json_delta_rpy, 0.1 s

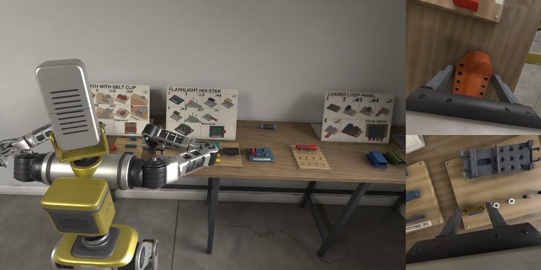R 424 -145 29, 35 -2 -94, -4 -100 0, 58. L 426 227 7, 1 -21 -98, -100 -2 0, 91. Base. Camera -570 -392 916, 80 0 -60, 3 -100 4

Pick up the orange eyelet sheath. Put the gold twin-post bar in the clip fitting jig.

{"right": {"position": {"x": -0.3, "y": 0.1, "z": 0.0}, "grip": 0.33}, "left": {"position": {"x": -0.1, "y": -0.2, "z": -0.5}, "grip": 0.60}}
